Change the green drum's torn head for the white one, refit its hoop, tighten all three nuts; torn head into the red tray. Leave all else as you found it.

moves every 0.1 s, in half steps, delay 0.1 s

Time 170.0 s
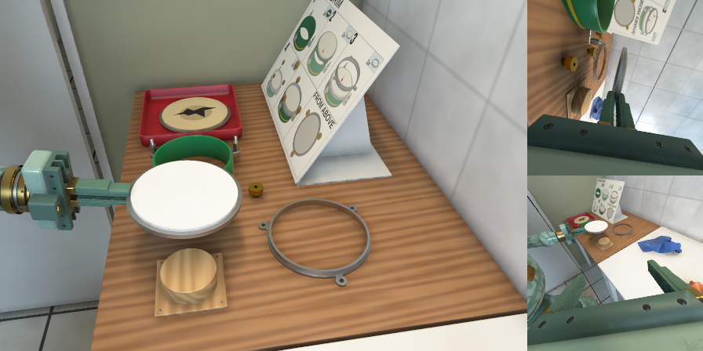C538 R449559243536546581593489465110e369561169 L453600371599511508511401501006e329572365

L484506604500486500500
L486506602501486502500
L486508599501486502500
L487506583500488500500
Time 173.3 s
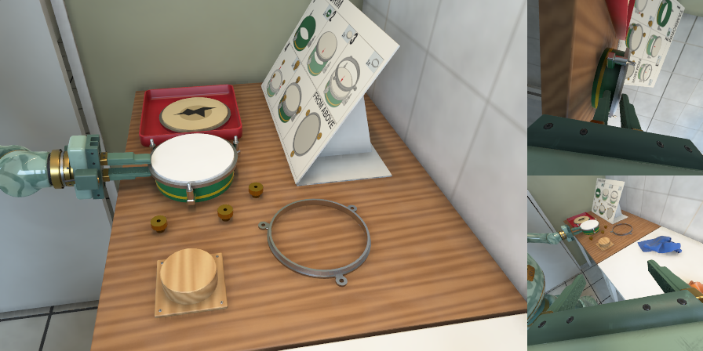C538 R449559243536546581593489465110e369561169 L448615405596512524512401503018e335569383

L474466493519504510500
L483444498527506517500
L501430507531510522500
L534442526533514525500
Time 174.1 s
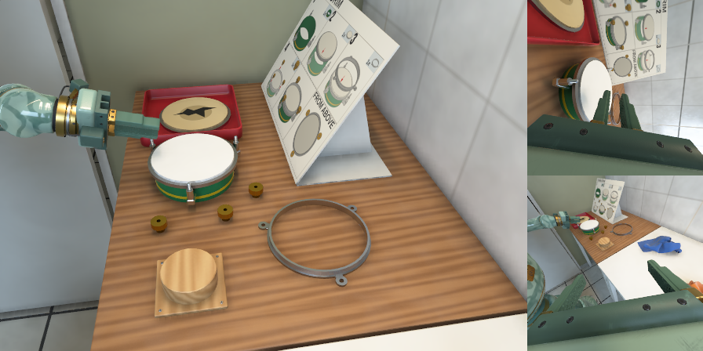C538 R449559243536546581593489465110e369561169 L459599413594531517535416459018e341570387

L585488557532518523500e588472591
L583490554531520522500
L586490551531522522500
L589496533532522523500
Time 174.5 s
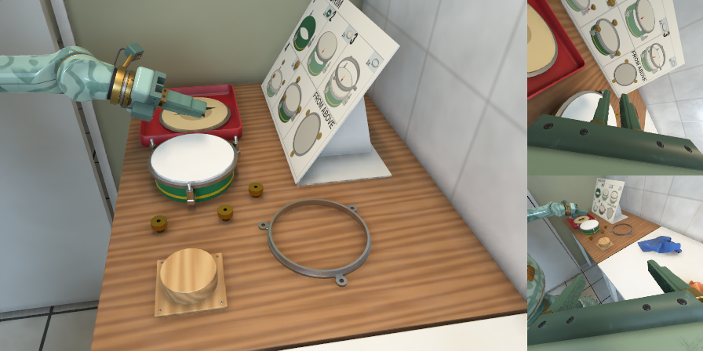C538 R449559243537546581593488465110e369561169 L478597425590543511539435435018e362560407

L586504507529522523500
L578514469529524523500
L569524439531526522500
L563530420529528520500
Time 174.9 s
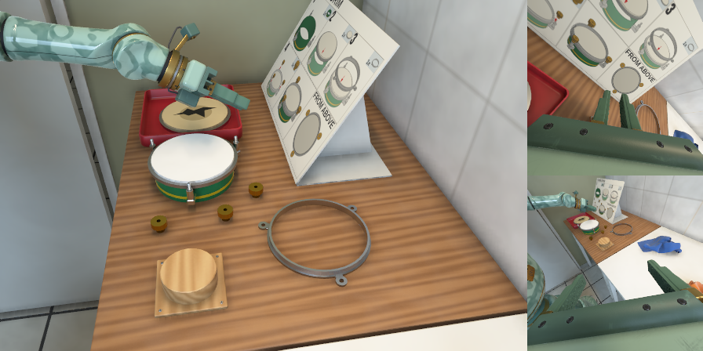C538 R449559243537546581593489465110e369561169 L497599424583555507535458416018e382555412

L562532415528530518500
L562532415527530517500
L561530417525530518500
L559528418524532517500
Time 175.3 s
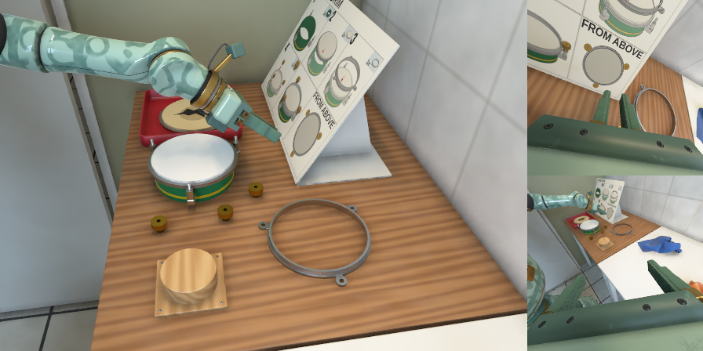C538 R449559243536546581593489465110e369561169 L510606406576565502519481404018e400557405

L559526421523532515500
L549522434519526513500
L536514450515520509500
L517506473508510504500
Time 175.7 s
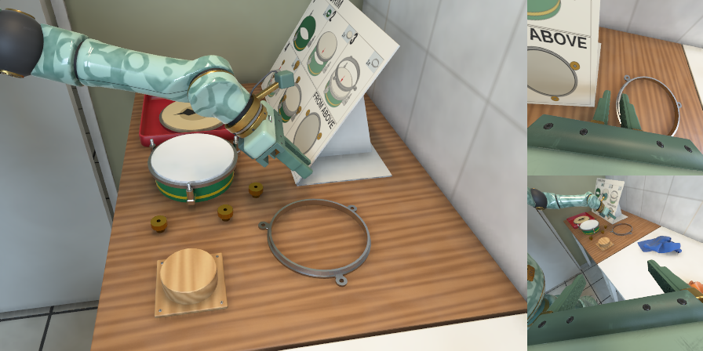C538 R449559243536546581593489465110e369561169 L522611390569573497498498400018e415556395

hold
L500500500498500501500
hold
L500500500500500500500
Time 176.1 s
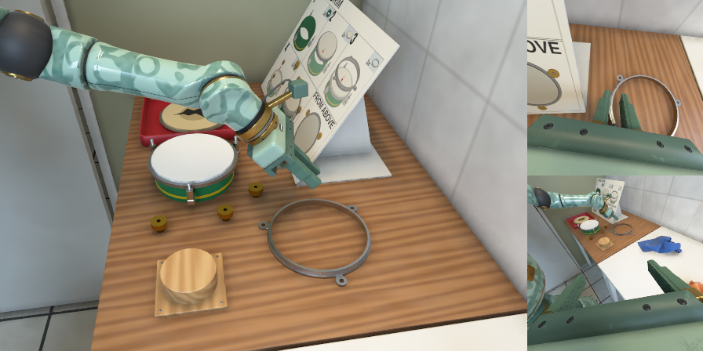C538 R449559243536546581593489465110e369561169 L524612388568574497495500400018e416556395

hold
hold
hold
hold
L503512500
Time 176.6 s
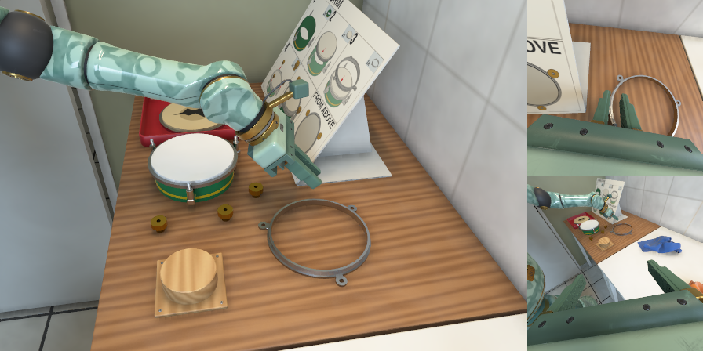C538 R449559243536546581593489465110e369561169 L524612388568573497495500400018e416556395

L508526501
L510532500
L510534500
L506530501
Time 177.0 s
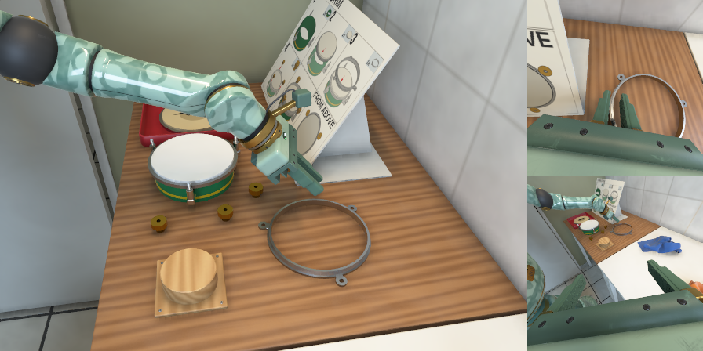C538 R449559243536546581593489465110e369561169 L526618388568574497495500400018e420557389

L503524500
L500516500
L500510500
L498506501
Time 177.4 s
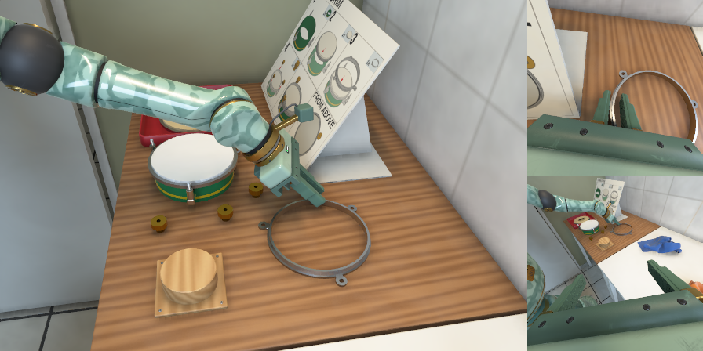C538 R449559243536546581593489465110e369561169 L526623388568573497495500400018e421558387

hold
L500500500500502500500
hold
L500498500500500500500
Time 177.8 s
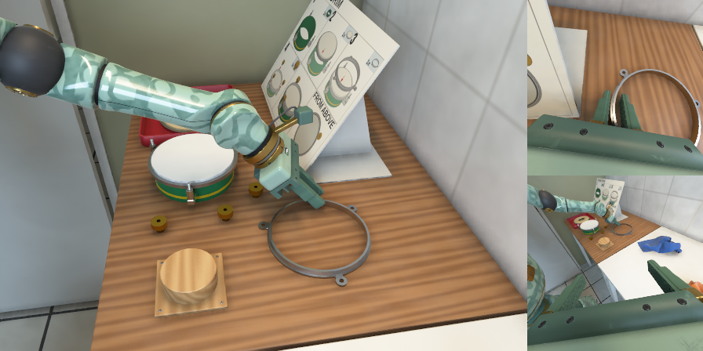C538 R449559243536546581593489465110e369561169 L526624389568573496495500400018e422558386

hold
hold
hold
hold
L500498500500500500482
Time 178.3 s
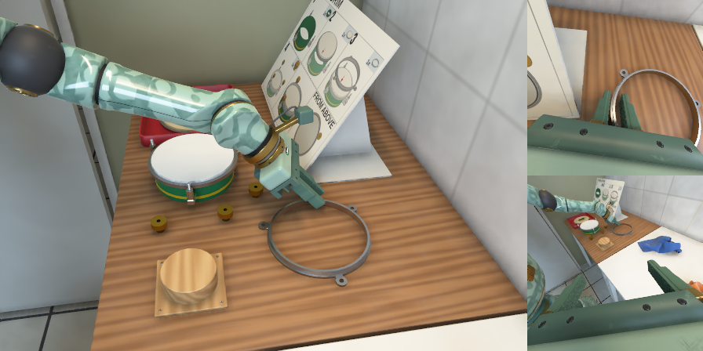C538 R449559243536546581593489465110e369561169 L526624389568574496495500400018e422558386

hold
hold
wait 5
L497498500
hold
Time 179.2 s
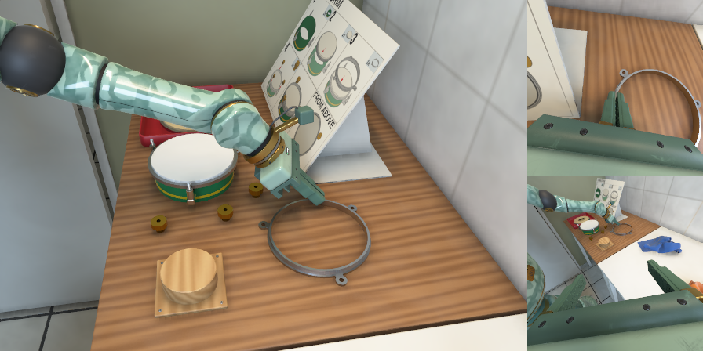C538 R449559243536546581593489465110e369561169 L527623389568574497495500400003e422558386

hold
hold
L500488500
L499474498
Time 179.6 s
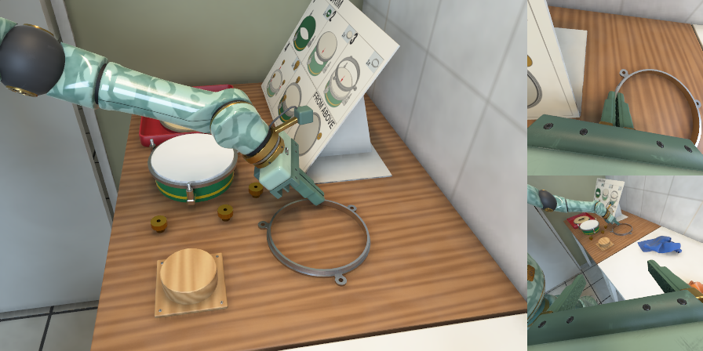C538 R449559243536546581593489465110e369561169 L526623388568574497495500400003e421558387

L497456500
L497440500
L498428501
L500424500
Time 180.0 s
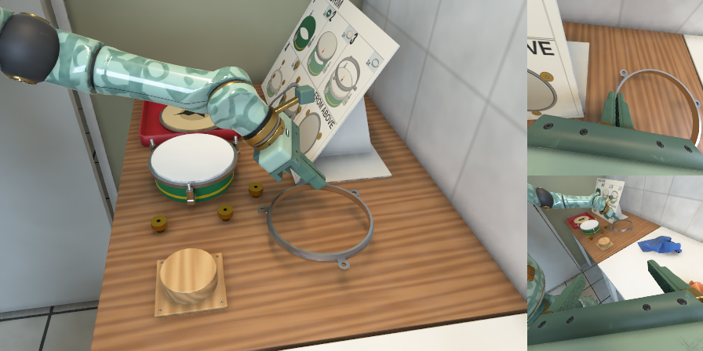C538 R449559243536546581593489465110e369561169 L526610389568574497495500400003e418555394

L500434500
L500450500
L500472500
hold
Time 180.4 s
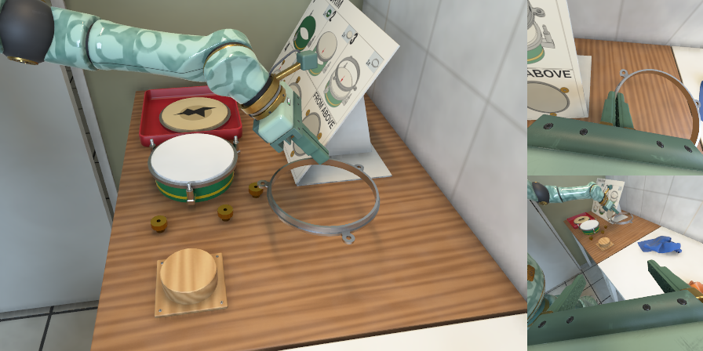C538 R449559243536546581593489465110e369561169 L526600389568574497495501400003e418551398

hold
hold
L479496515499502498500
L457496533500504500500
L437496549500506500500
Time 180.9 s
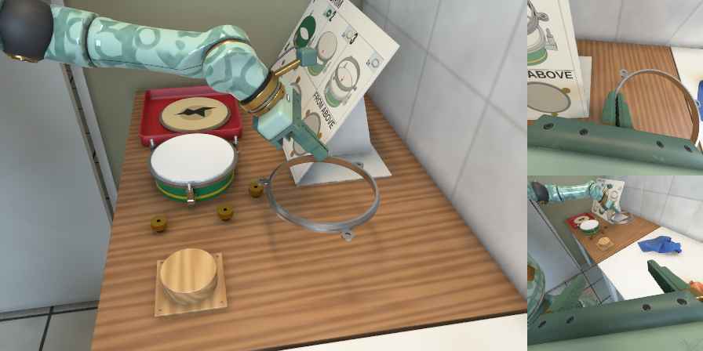C538 R449559243536546581593489465110e369561169 L523599391568573496494501400003e413550402

L428496557500508500500
L423496560500510500500
L423496560500510500500
L423494560498508501500
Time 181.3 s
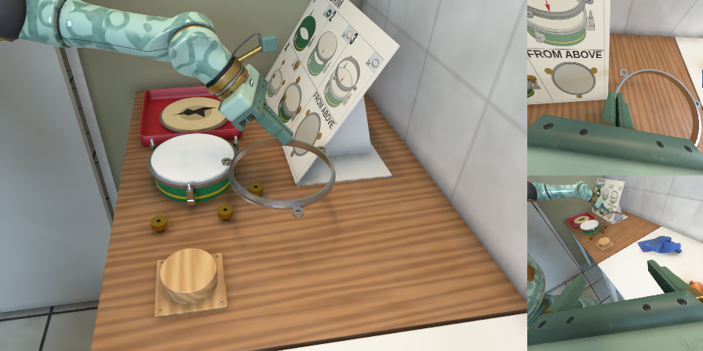C538 R449559243536546581593489465110e369561169 L508599403568573492488501401003e398544414

L423494561498508501500
L423496561500510500500
L421496562501510502500
L422494559501508502500
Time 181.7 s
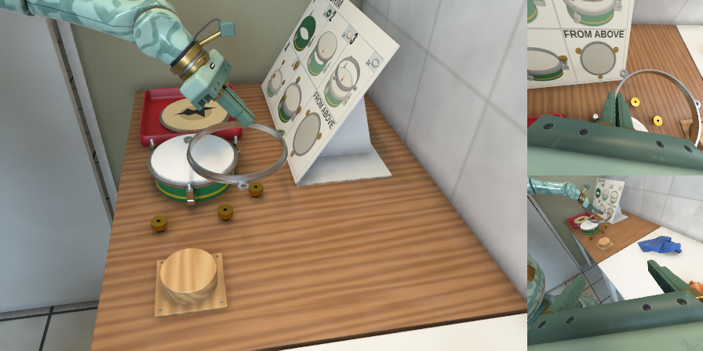C538 R449559243536546581593489465110e369561169 L491598416567573488481501402003e385532423

L424494559500508500500
L437496549500506500500
L454496538503504500500
L475496523
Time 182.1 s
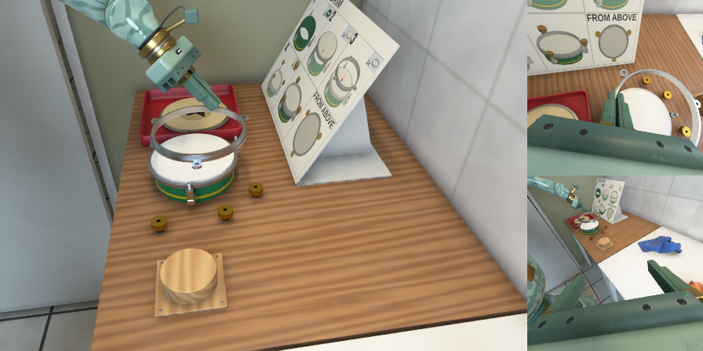C538 R449559243536546581593489465110e369561169 L477597427566573485476501403003e380516427

hold
hold
hold
hold
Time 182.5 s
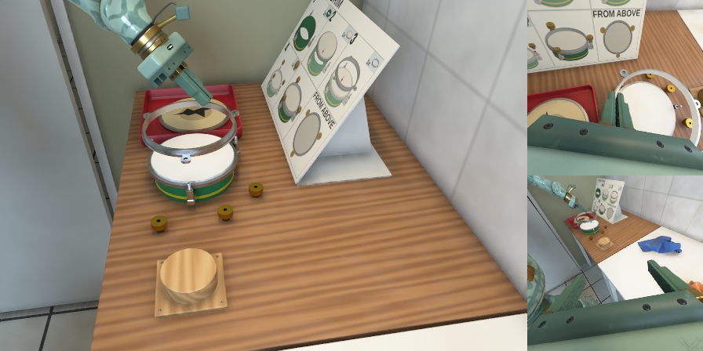C538 R449559243536546581593489465110e369561169 L475597429566574485475502403003e380514427

L497512497
L498524494497498500500
L498532494
L496534495499498498500
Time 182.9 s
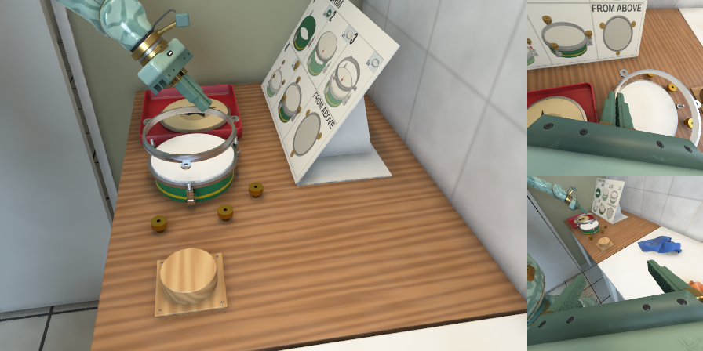C538 R449559243536546581593489465110e369561169 L474601428566574485476501403003e379520426

L496528495499498498500
L499516496
L499506498
hold
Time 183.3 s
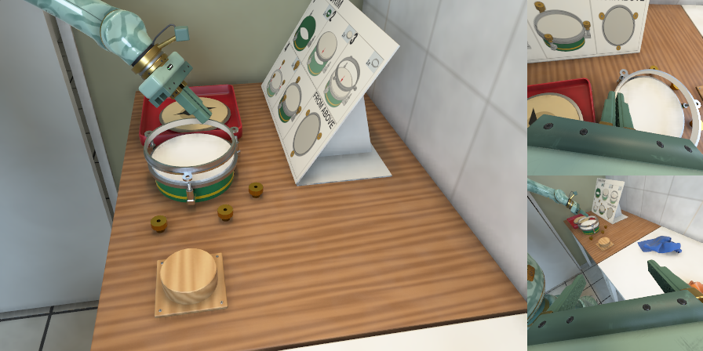C538 R449559243536546581593489465110e369561169 L474606427567573485477501403003e378525426

hold
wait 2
L502500499
L502502499
L502504499
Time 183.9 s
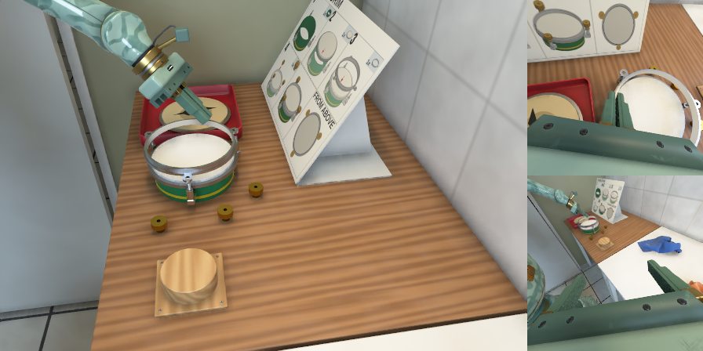C538 R449559243536546581593489465110e369561169 L474606427567573485477501403003e378526425

L502508499500502500500
L500510500
L500510500
L499510498
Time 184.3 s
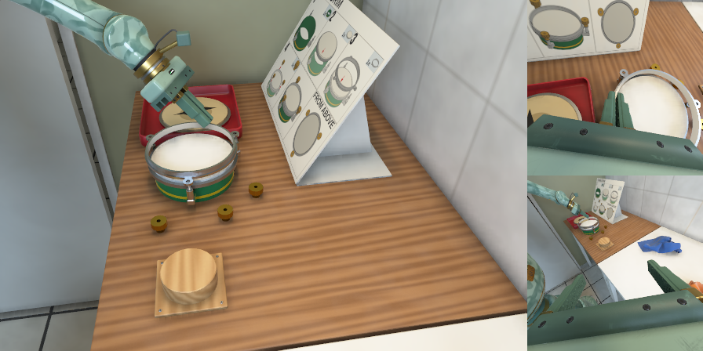C538 R449559243536546581593489465110e369561169 L475608427566573485476501403003e378529425

L499510498
L498510501
L500508500
L500508500
